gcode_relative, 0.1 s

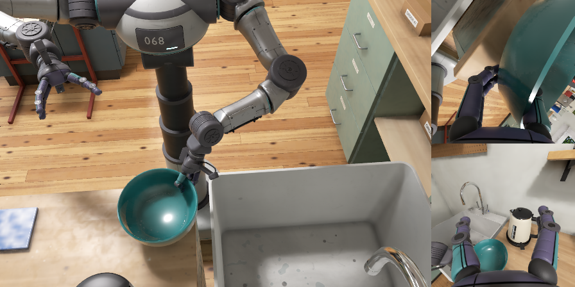R 405 -135 393, 87 48 -7, 48 -87 6, 83, tips 0 -50 96, 8 49 97, -8 49 97. L 399 30 68, 37 -38 -85, 56 -63 53, 0, tips 0 3 91, 8 -6 98, -8 -6 98. Camera 883 100 868, -61 2 -79, 6 100 -3

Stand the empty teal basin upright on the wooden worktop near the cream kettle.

T2 G91 G1 X1.1 Y-15.0 Z-8.9 A-0.2 B-0.4 C-0.1 S0.0
